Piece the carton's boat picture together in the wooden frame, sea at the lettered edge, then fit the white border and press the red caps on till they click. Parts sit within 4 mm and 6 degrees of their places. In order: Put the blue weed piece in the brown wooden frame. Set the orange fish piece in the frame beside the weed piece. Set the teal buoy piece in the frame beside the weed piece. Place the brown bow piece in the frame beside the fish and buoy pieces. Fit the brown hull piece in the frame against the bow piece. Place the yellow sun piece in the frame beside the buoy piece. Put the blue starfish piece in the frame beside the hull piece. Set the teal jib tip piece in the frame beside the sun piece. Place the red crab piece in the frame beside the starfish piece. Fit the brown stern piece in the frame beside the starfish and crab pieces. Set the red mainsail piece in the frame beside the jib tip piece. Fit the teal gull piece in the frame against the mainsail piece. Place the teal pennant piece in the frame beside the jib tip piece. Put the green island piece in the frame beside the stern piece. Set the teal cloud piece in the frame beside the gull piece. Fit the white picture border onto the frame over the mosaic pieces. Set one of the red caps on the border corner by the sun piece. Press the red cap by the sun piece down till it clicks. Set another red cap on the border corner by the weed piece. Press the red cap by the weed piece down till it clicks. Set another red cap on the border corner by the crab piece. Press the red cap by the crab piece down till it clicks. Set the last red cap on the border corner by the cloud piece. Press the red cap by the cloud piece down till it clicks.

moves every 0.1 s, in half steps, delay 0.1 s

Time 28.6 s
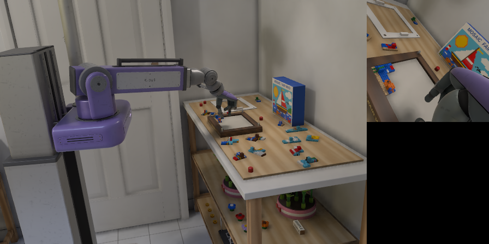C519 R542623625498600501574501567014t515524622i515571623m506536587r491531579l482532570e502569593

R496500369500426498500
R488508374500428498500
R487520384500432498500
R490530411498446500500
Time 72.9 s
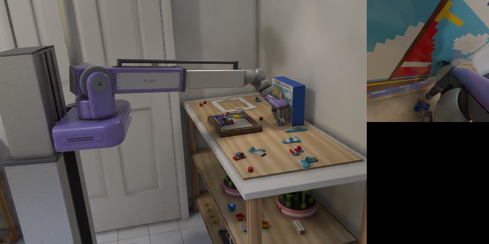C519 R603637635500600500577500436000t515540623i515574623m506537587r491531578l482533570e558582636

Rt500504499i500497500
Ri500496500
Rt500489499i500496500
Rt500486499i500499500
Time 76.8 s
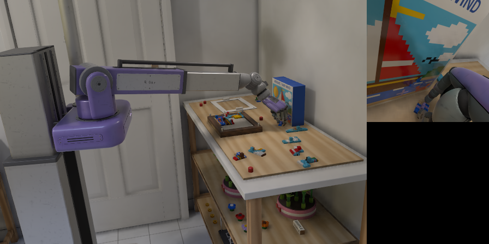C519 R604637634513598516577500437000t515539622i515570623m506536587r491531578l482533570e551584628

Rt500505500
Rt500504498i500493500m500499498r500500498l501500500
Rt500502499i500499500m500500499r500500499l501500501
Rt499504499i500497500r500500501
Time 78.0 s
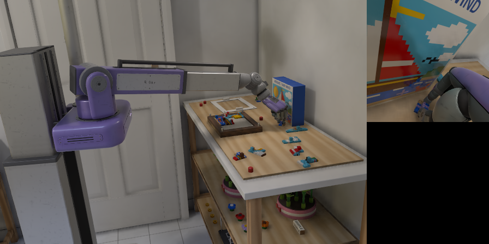C519 R604637634513598516577500437000t515541622i515565623m506537585r491530575l482531566e551584628

Rm500498496r500499496l501500498
R498488498m500498496r500499496l501500498
R498472498
R485450489500512500500m501498496
R468432473500528500500
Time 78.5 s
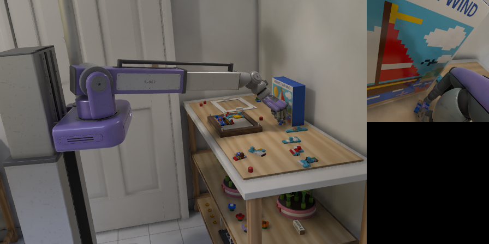C519 R604633634513598516577500436000t515541622i515565623m506536582r492529572l483531564e551580628

R446436457500546500500
R429456443502560500500
R418478436500568500500
R418490434500572500500
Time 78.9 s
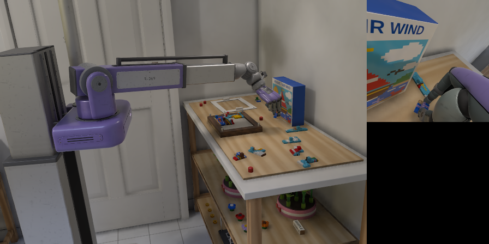C519 R593623625518598511552500415000t515541622i515565623m507535581r492529571l483531564e543572628

R418496434500572502500
R416500432500572502500
R416504432498572502500
R418512434498572502500
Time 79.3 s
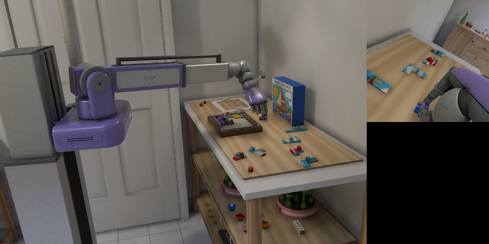C519 R577623612522598502507501400000t515541622i515565623m507535581r492529571l483531564e538572625

R427534441500566502500
R440558450500554502500
R463566468500534502500
R481554484500516502500
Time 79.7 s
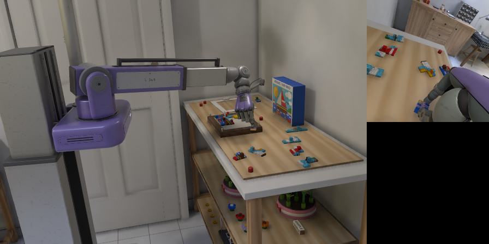C519 R563631601521598493467500405000t515541622i515565623m507535581r492529571l483531564e537579620

R494530495
hold
hold
hold
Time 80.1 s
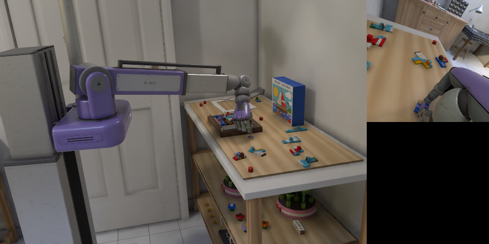C519 R562636601520598493464500407000t515541622i515565623m507535581r492529571l483531564e537583620

Rt500504499i500498500
Rt500501500i500499500m500500499r500500499
Rt500499500i500501500m500501500r500500499
Rm500499500r499500500
Rt500499499i500501500m500499500r499500500
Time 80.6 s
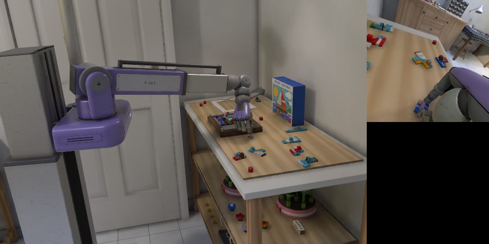C519 R562636601520598493464500407000t515539623i515565623m507536581r492529572l483531564e537583620

Ri500502500r500500499
Rt500497500i500504500r500500499
Rt500490500i500507500m500501502r500501502l500500502
Rt500488500m500501504r500501503
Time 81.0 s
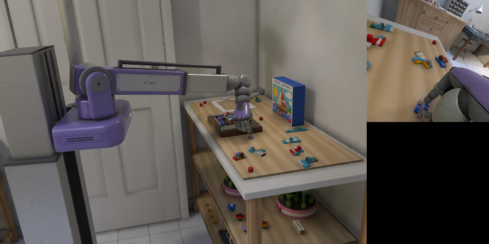C519 R562636601520598493464500407000t516537622i515568623m507535581r491530572l483531564e537583620

Ri500503500m500501504r500501503l500501502
Ri499500500r500501503l500501502
Ri500498500m499500502r500501503l500501502
Ri500497500l500501505
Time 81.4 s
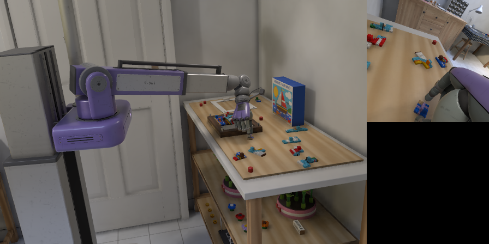C519 R562636601520598493464500407012t515526622i515572623m507536585r491531577l482532567e537583620

Ri500497500
Rl500501502
Rl500500501
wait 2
R498484498
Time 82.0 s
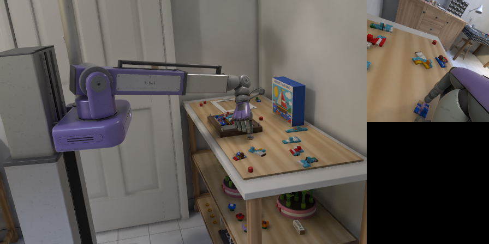C519 R562636601520598493464500407011t515526622i515569623m506536586r491532578l482532570e537583620

R498468498
R498444496500496500500
R498430496500486502500
R497442494502466504500
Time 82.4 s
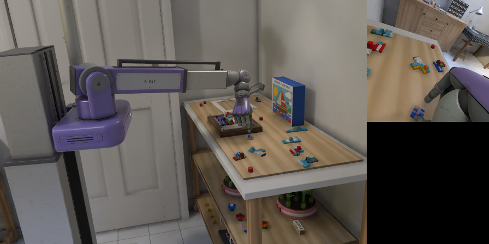C519 R562627600519598493467500405011t515526622i515569623m506536586r491532578l482532570e536575619

R497464494501446506500
R497486494501434508500
R500494496499432508500
R500498498499432508500
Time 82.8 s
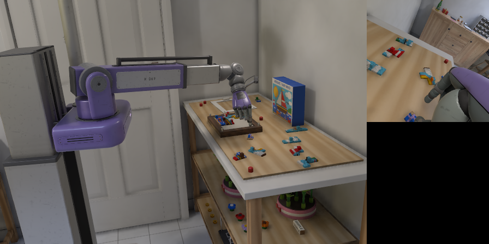C519 R562623600516599500502500400011t515526622i515569623m506536586r491532578l482532570e529571616

R500498498497434508500
R500498498497434508500
R500498498497434508500
R500498498495432506500
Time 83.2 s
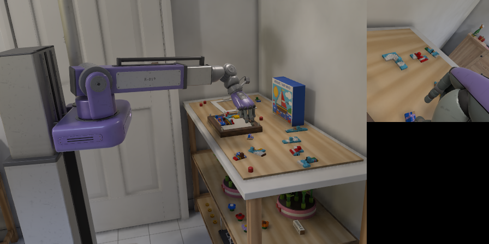C519 R562623600507600504551500414011t515526622i515569623m506536586r491532578l482532570e519570608

R500498498495432506500
R498500498493432505500
R498504496494434503500
R496514496494442503500
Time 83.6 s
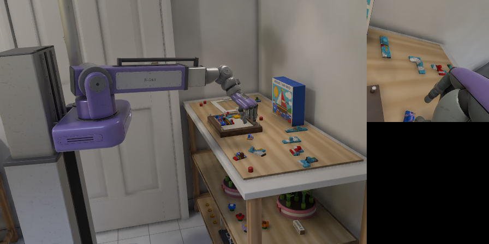C519 R562623600501600502584500446011t515526622i515569623m506536586r491532578l482532570e513570600

R496524496496452502500
R498532496498472502500
R498532498
R498520498
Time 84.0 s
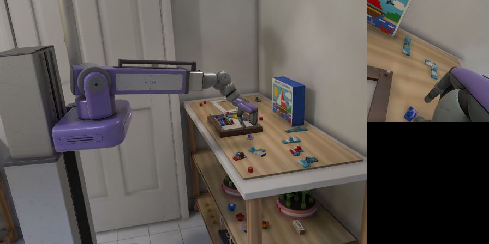C519 R562629599500600500594500466011t515526622i515569623m506536586r491532578l482532570e511574596

R498508498
hold
hold
hold
R498514500500506500500t499503500i500496500
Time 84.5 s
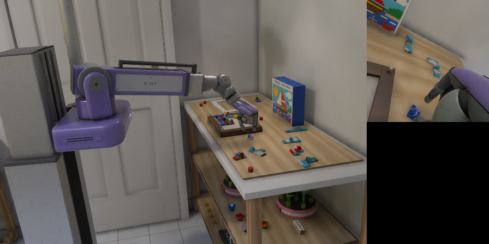C519 R561630599500600500594500466011t515526622i515569623m506536586r491532578l482532570e511575595

R498528502500512500500t500505500i501495499
R498532502500512500500t500505500i501495499
R498524500t500505500i500498500
R498512500t500504500i500502501
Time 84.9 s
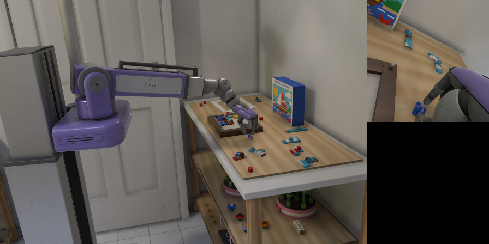C519 R561636600500600500591500460003t515532622i516563622m506536586r491532578l482532570e512580598

R498506498t500504500i500501500
Rt500504500i500498500
Rt500504500i500498500
Rt500504500i499500500
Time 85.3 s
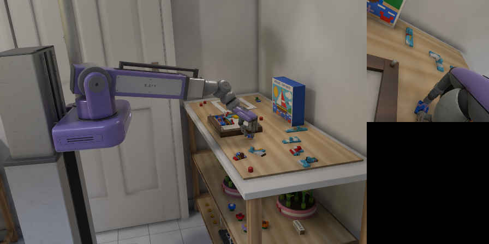C519 R561637600500600500591500460000t515537622i516563622m506536586r491532578l482532570e512581598

Rt499504500i500498500
Rt500504500i501495499
Rt500501499i500499500
Rt500505497i500496499m501500498r500499498l501500499
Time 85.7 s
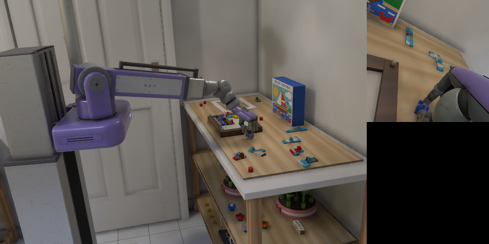C519 R561637600500600500591500460000t515538623i516562622m506536587r491532578l482532570e512581598

Rm501499496r500499496l501500497
Rm501498496l501499496
Rt500504499m500498496r500499496l501499497
Rm500498496r500499496l501500497
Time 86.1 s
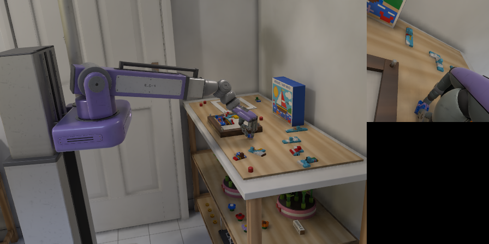C519 R561637600500600500591500460000t515539621i516563622m507535583r492530575l482531566e512581598

R500490498m500499496r500499496l501500498
R500478498
R493460505502506500500
R482440520502518500500
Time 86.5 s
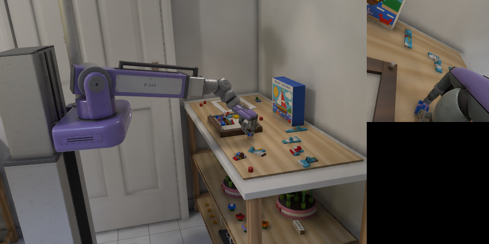C519 R561633600500600500591500459000t515539622i516562622m507534580r492530572l483531564e512578598

R468434539500536500500
R457448556500552500500
R447470569500562500500
R445488573500566500500
